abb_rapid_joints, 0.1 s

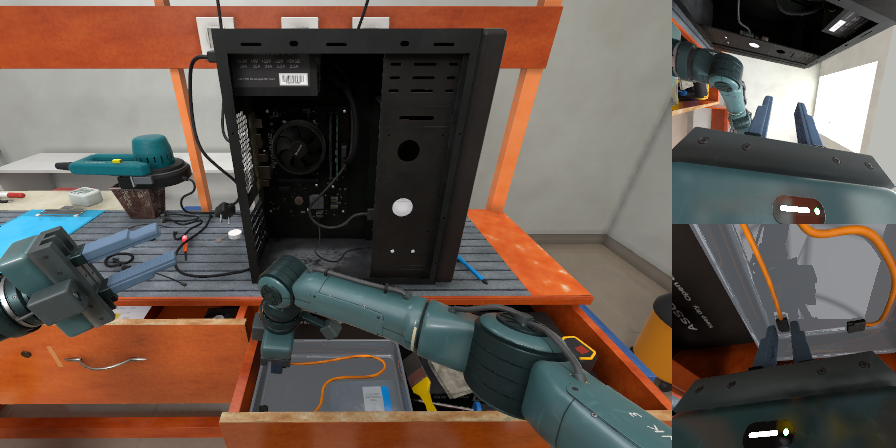R joints 70 -5 -81 61 65 -78 -27, 511 108 861, 11 15 -98, -99 -1 -12, 19. L joints 4 79 -10 120 8 34 -17, 433 212 1160, 44 -87 20, -9 18 98, 32. Torso joints 406. Base. Head 0 29. Camera 120 0 1362, 88 0 -48, 0 -100 0
T_ROB_R: MoveAbsJ [69.9,-4.5,-81.1,60.9,65.3,-78.3,-26.6], vmax, fine, tool0;
T_ROB_R: g_MoveTo 18.9;
T_ROB_L: MoveAbsJ [4.0,78.7,-9.9,119.8,7.8,33.7,-16.9], vmax, fine, tool0;
T_ROB_L: g_MoveTo 31.6;
Set_torso [406.2];
Set_base [0.0,0.0,0.0];
Set_head [0.1,28.5];

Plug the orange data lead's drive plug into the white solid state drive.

T_ROB_R: MoveAbsJ [69.8,-4.3,-81.1,61.1,65.2,-78.4,-26.2], vmax, fine, tool0;
